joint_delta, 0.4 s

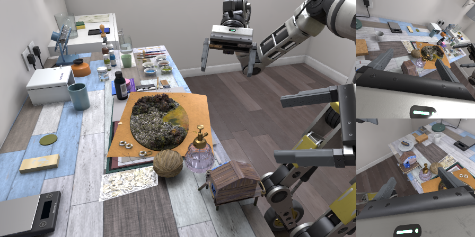R joints 26 30 -5 131 -106 90 -17, 404 -112 257, 38 74 -56, 91 -42 7, 110. L joints 12 45 7 139 -113 68 16, 428 188 288, 72 -58 -39, -54 -81 21, 110. Torso joints 376. Camera 664 459 530, -18 -80 -57, -97 23 -2

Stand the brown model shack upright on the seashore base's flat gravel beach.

R621403313346444509440500 L447516587471577495431500 T499
